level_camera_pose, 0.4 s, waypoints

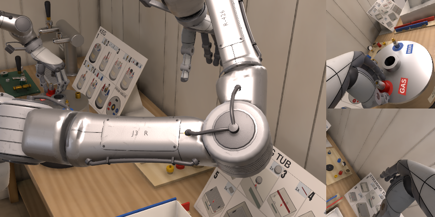R 91 442 1017, 0 100 0, 62 0 79, 104, tips 9 -10 133, 25 112 135, 7 113 135, -11 113 131. L -361 759 1516, 0 100 0, -96 0 26, 29, tips 15 -28 134, 25 -73 135, 6 -73 135, -12 -46 65. Base. Camera 980, 1 48 88, 100 -3 0
R523611504500600500562500579104t500500500i500500500m500500500r500500500 L410690629500600500404500526029t500500500i500500500m500500500r500500500 B500500500

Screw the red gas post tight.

R523610504500600500562500579104 L409690629500600500404500526017t501496500i500507500m500506500r501502506
